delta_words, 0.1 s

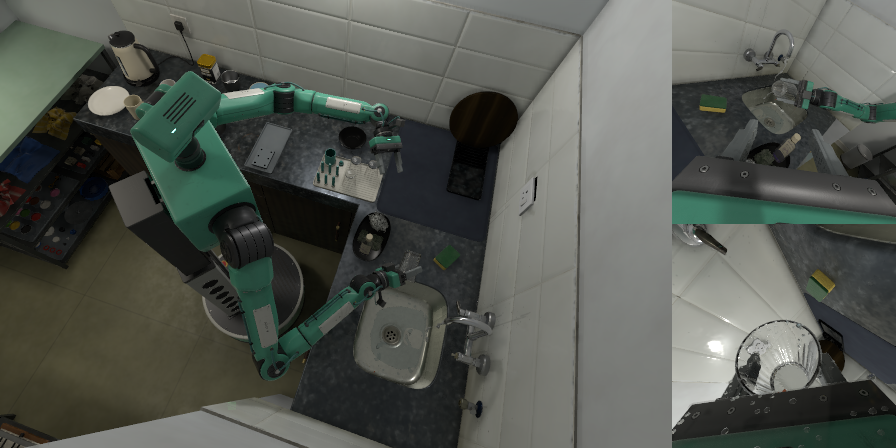R 321 1185 384, 89 19 40, -38 80 46, 67. L 241 1046 712, 21 34 -92, -90 -30 -32, 69. Base. Camera 2223, 3 91 42, 100 -4 0

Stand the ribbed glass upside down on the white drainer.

R left 11 up 18 away 55 ccw 9 close 10 L right 0 B500500500
